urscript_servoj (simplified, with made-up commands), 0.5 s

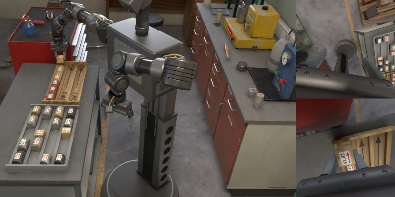R joints 76 96 -146 53 -26 36 19, 68 -853 919, 0 0 -100, -77 64 0, 45. L joints 133 39 -111 135 -71 28 -155, 385 246 1242, 0 0 -100, 34 -94 0, 110. Torso joints 877. Base. Camera 978 1039 2128, -55 -57 -61, -75 66 5
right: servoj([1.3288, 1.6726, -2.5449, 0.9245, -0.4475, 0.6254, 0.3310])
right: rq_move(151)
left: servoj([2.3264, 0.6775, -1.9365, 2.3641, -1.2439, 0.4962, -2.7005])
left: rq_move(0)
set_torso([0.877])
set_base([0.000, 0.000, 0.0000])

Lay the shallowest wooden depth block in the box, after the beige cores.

right: servoj([0.6900, 1.4837, -2.5310, 0.8131, 0.3464, 0.6607, 0.9847])
right: rq_move(187)
left: servoj([2.3272, 0.6779, -1.9359, 2.3659, -1.2436, 0.4964, -2.6988])
set_base([0.000, 0.000, -0.0001])
